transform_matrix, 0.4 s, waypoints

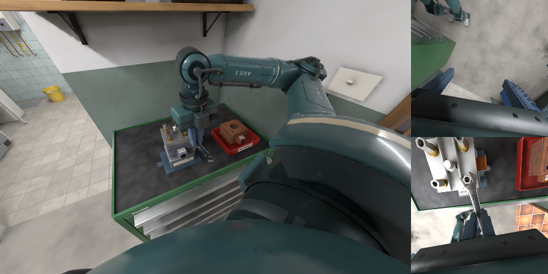R 320 -264 172, 0 1 -100, -24 -97 -1, 12. L 351 411 277, 0 1 -100, 0 100 1, 110. Base. Head -46 42. Camera 87 -66 460, 52 -53 -67, -72 -70 0
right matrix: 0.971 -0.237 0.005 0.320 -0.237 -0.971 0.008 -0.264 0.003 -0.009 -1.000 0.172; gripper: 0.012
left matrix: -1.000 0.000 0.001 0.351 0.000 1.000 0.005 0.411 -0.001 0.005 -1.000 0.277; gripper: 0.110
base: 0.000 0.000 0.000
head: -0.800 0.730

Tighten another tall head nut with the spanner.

right matrix: 0.943 -0.334 0.013 0.325 -0.334 -0.941 0.051 -0.242 -0.005 -0.052 -0.999 0.172; gripper: 0.000
left matrix: -1.000 0.000 -0.001 0.350 0.000 1.000 0.004 0.411 0.001 0.004 -1.000 0.277
head: -0.798 0.730
